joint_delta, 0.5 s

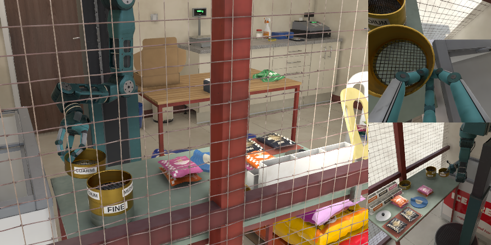R joints 70 -4 106 53 -92 51, 335 -298 945, 50 -41 -77, -63 -78 1, 0, tips 0 -11 153, 5 3 150, -6 4 152. Torso joints 811. Camera 1514 -489 1449, -84 44 -32, 47 88 -1

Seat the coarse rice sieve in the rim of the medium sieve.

R394611523513450643520t500524485i477487481m526485479
